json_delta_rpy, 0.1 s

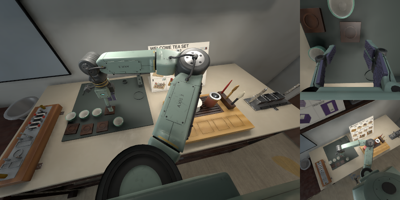R 618 135 78, -1 -1 -100, 100 -4 -1, 68. Base. Head -11 50. Camera 232 -14 529, 63 -12 -77, -19 -98 0

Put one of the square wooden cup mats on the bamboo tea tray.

{"arm": {"position": {"x": 0.1, "y": 5.5, "z": -6.1}}}
